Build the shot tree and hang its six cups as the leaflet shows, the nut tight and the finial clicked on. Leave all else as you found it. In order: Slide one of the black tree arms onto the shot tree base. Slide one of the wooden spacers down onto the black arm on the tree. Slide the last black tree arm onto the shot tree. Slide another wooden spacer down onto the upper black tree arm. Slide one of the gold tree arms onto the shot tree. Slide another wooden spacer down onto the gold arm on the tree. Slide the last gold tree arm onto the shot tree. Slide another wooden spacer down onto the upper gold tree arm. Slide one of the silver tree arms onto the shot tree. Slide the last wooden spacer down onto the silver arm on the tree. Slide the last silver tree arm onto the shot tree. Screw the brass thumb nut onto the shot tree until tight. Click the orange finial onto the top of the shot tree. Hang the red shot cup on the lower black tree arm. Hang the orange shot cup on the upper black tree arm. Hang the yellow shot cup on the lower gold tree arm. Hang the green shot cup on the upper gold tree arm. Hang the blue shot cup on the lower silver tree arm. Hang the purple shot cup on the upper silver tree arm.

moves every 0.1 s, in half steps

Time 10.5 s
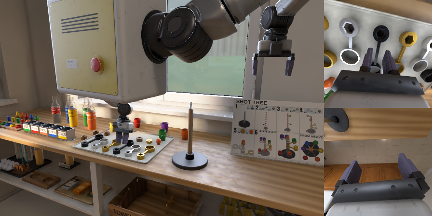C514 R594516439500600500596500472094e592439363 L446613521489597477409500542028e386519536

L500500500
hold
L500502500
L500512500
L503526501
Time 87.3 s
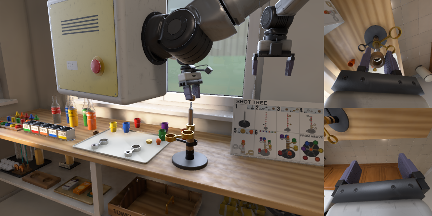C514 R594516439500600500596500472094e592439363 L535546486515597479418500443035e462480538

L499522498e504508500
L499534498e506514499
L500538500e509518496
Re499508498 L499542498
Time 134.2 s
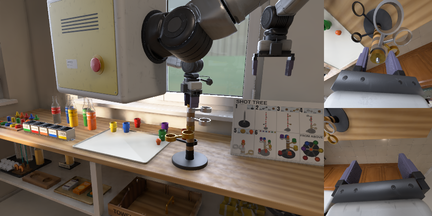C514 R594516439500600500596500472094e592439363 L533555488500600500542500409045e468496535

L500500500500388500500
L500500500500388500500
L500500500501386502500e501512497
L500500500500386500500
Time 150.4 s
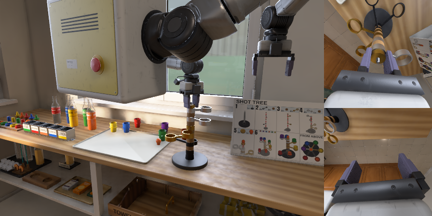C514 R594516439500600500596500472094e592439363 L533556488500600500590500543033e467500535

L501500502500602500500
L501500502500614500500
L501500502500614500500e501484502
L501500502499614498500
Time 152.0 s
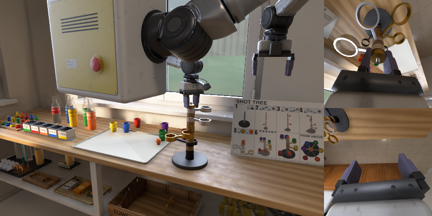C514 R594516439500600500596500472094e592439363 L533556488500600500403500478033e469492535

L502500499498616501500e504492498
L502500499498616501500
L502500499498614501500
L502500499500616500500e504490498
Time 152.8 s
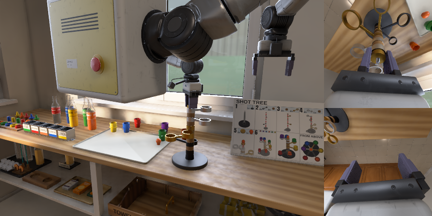C514 R594516439500600500596500472094e592439363 L533556488500600500487500599033e469490535

L500500500500610500512
L500500500500592500500
L500500500500566500500
L500500500500536500500
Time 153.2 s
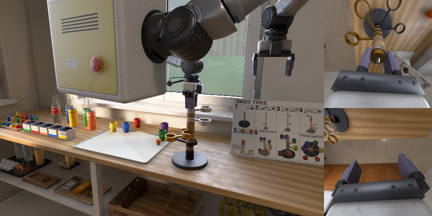C514 R594516439500600500596500472094e592439363 L533556488500600500545500589040e469489535

hold
hold
hold
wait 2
L500500500500478500500e502494499
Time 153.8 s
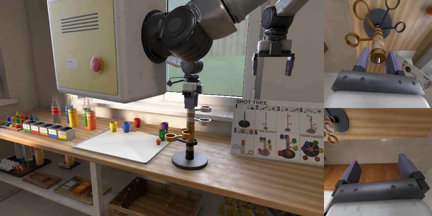C514 R594516439500600500596500472094e592439363 L533556488500600500547500588045e469489535

L500500500500450500500
L501500502500422500500
L501500502500400500500
L500500500500390500500e500502500
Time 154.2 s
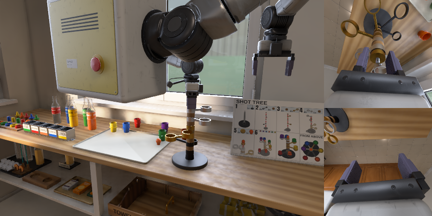C514 R594516439500600500596500472094e592439363 L533556488500600500506500600045e469490535

L500500500500388500500
L500500500500386500500
L500500500500386500500e500504500
L500500500500386500500
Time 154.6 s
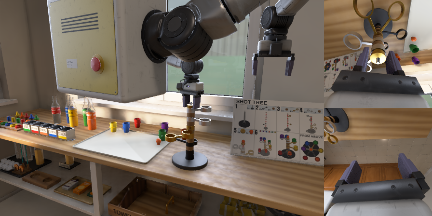C514 R594516439500600500596500472094e592439363 L533556488500600500431500572045e469490535

L500500500500386500500
L500500500500386500500
L500500500501388502500e500502500
L500500500501388502500
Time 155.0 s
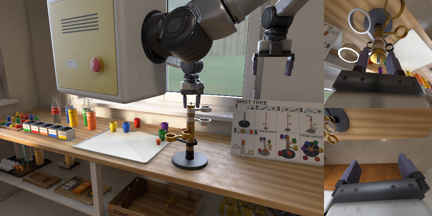C514 R594516439500600500596500472094e592439363 L533556488500600500401500487045e469492535

L500500500500386500500
L500500500500386500500e496510502
L500500500500388500500
L500500500500388500500e498504501
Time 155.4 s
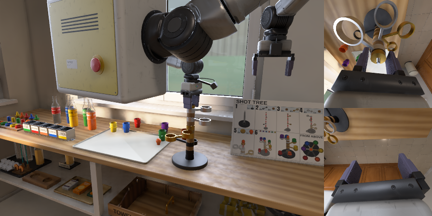C514 R594516439500600500596500472094e592439363 L533556488500600500442500418045e469494535

L500500500500386500500
L500500500500386500500
L500500500500386500500
L500500500500388500500e496506502
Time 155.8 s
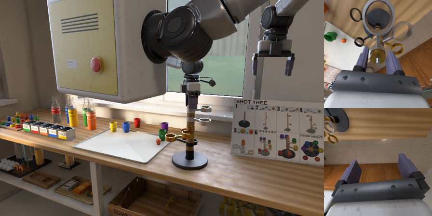C514 R594516439500600500596500472094e592439363 L533556488500600500522500402045e468496535

L500500500500388500500
L500500500500386500500
L500500500500386500500e496508502
L500500500500386500500
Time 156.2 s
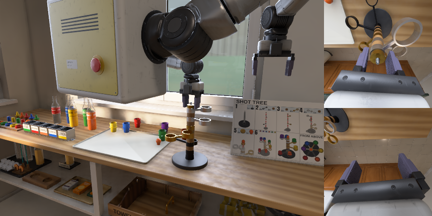C514 R594516439500600500596500472094e592439363 L533556488500600500581500441045e468497535

L500500500500386500500
L499500498498388501500
L500500500500390500473e497512499
L500500500501410502500
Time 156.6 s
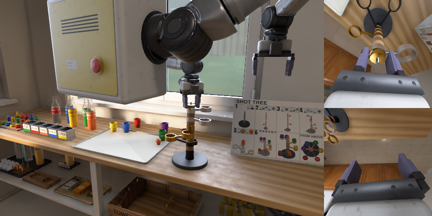C514 R594516439500600500596500472094e592439363 L533556488500600500596500529045e467500535

L500500500500434500500
L500502500500464500500
L500500500
hold
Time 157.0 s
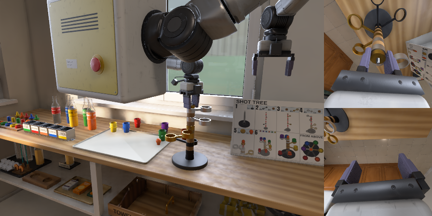C514 R594516439500600500596500472094e592439363 L533556488500600500582500557035e467502535

hold
hold
hold
L502500499500524500500
L502500499500550500500e503488501
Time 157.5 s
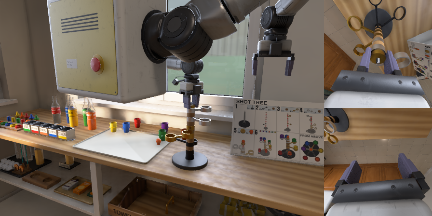C514 R594516439500600500596500472094e592439363 L533556488500600500588500547035e467502535

L502500499500580500500
L502500499499602498500
L502500499499612498500e501484502
L502500499499614498500
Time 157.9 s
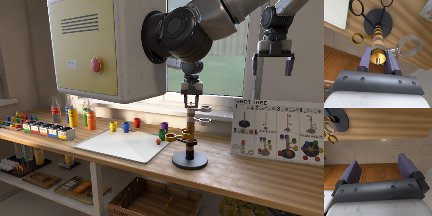C514 R594516439500600500596500472094e592439363 L533556488500600500597500477035e467499535

L502500499500614500500
L502500499499614498500
L502500499499614498500e504488498
L500500500499614498500
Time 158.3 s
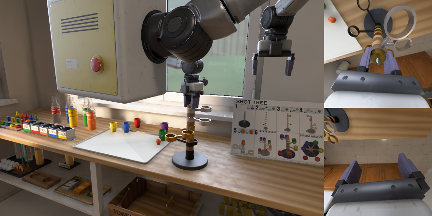C514 R594516439500600500596500472094e592439363 L533556488500600500548500412035e468496535

L500500500499614498500
L500500500499614498500
L500500500500614500500e501486502
L500500500500614500500
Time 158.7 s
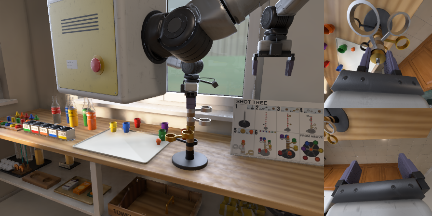C514 R594517439500600500596500472094e592439363 L533556488500600500468500405035e468494535

L500500500500612500500
L501500502500612500500e500492500
L500500500500614500500
L501500502498614501500
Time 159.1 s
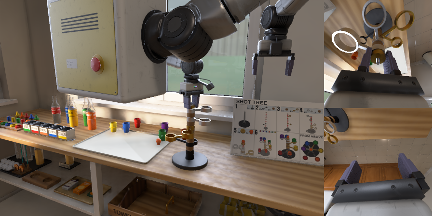C514 R594516439500600500596500472094e592439363 L533556488500600500413500450033e469493535

L501500502498614501500e504492498
L501500502500614500500
L501500502500616500500
L501500502500610500500e502492499
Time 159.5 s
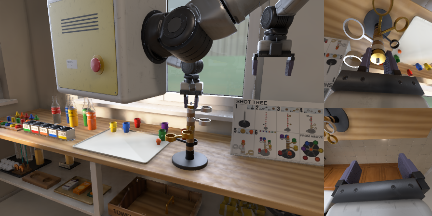C514 R594516439500600500596500472094e592439363 L533556488500600500408500539033e469491535

L503500501500586500500
L503500501500558500500
L503500501500544500500
L500500500500496500500
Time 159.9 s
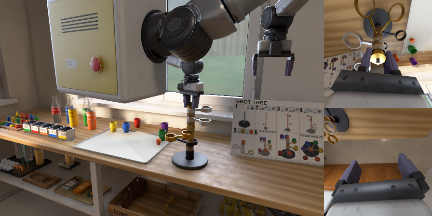C514 R594516439500600500596500472094e592439363 L533557488500600500428500570033e469490535

hold
L500500500500488500500
hold
hold
L502500499500496500515
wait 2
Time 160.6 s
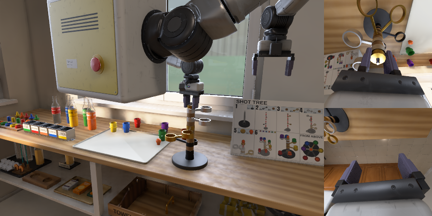C514 R594516439500600500596500472094e592439363 L533557488500600500423500564033e469491535

hold
L500500500500498500500
L500500500
hold
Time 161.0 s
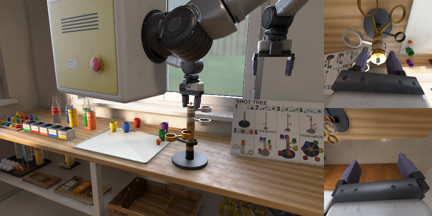C514 R594516439500600500596500472094e592439363 L533557488500600500423500563048e469491535

hold
L500488500
L498472501500500500494
L490454512500498500500
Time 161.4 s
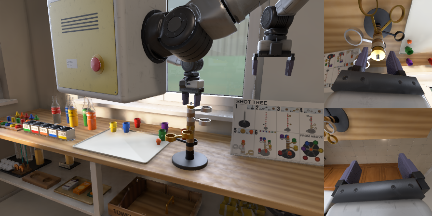C514 R594516439500600500596500472094e592439363 L533553488500600500423500563048e469489535

L479448524
L458466546500494500500e446470527
L441496561500492500500
L437536571500492500500
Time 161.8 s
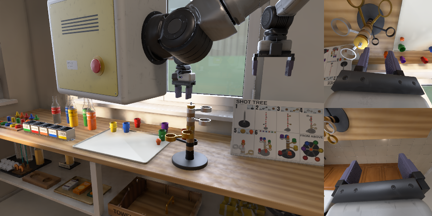C514 R594516439500600500596500472094e592439363 L523548498500600500420500560042e458484540

L440570572498490501500
L446592567498488501500
L452600564500490500500
L455604563500490500500e453546508
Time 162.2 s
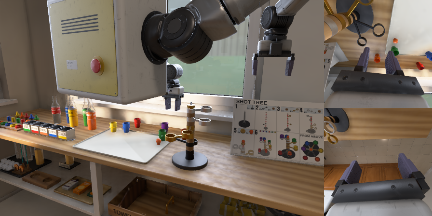C514 R594516439500600500596500472094e592439363 L512567513500600500416500554042e443494546

L455604563500490500500e455546504
L453602562502490499500
L453602562502490499500
L453602562500490500500
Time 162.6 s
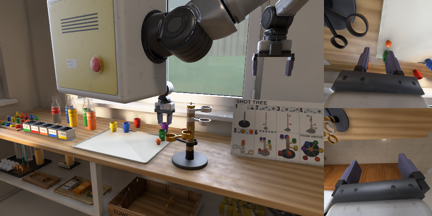C514 R594516439500600500596500472094e592439363 L502589526500600500412500547042e433505546

L458600559500490500500
L461592551500492500500
L469578540502494499500
L482556527502496499500
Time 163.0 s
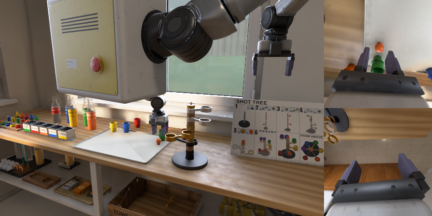C514 R594516439500600500596500472094e592439363 L495608536500600500409500542042e428515544

L493536513
L497516504e506502499
Le504496500
L501498502
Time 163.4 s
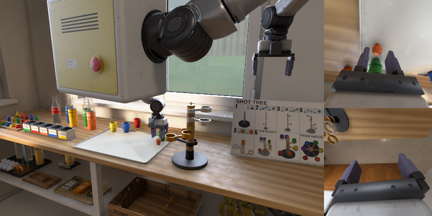C514 R594516439500600500596500472094e592439363 L494611537500600500409500542042e428517544

hold
hold
L502506499
L502514499
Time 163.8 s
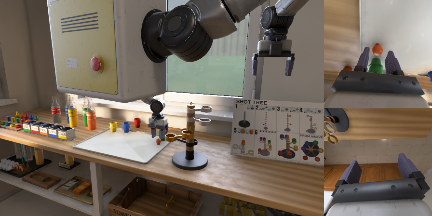C514 R594516439500600500596500472094e592438363 L495612537500600500409500542042e429517543

L502528499
L500536500
L500530500
L500520500500500500473
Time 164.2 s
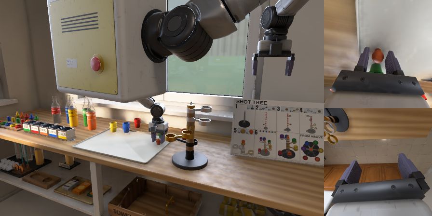C514 R594516439500600500596500472094e592438363 L495618537500600500409500542042e430521542

L500512500
L500508500
hold
hold
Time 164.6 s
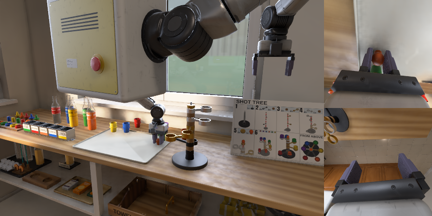C514 R594516439500600500596500472094e592438363 L495619537500600500409500542028e431522541

L500500500
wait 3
L500488500
L500474500
L500448500
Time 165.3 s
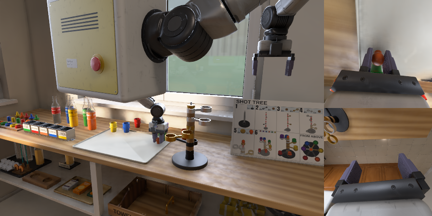C514 R594516439500600500596500472094e592438363 L495617537500600500409500542028e430521542

L500426500
L506402499e486440521
L514388497
L531386491
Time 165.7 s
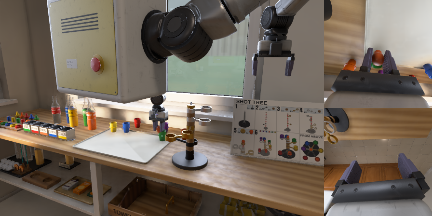C514 R594516439500600500596500472094e592439363 L496598537500600500409500542028e427509546

L547394486
L566410476
L579426465e570464497
L582432450
